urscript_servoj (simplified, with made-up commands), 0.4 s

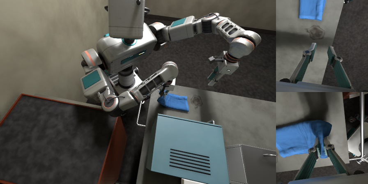R joints 116 8 -76 96 -129 128 91, 512 28 961, 6 4 -100, -72 -69 -7, 8. L joints 144 30 -102 71 -113 135 -146, 638 258 1117, 2 0 -100, -69 72 -1, 36. Torso joints 161. Camera 737 -351 1723, -39 29 -87, 56 83 2
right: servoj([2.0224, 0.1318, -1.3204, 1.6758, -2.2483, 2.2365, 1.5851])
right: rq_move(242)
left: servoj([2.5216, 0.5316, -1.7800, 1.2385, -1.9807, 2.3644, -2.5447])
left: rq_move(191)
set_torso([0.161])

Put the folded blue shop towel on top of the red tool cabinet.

right: servoj([1.9496, 0.1332, -1.3795, 1.5944, -2.1732, 2.1611, 1.5507])
right: rq_move(243)
left: servoj([2.4197, 0.4577, -1.8763, 1.1031, -1.9067, 2.3155, -2.6061])
set_torso([0.202])
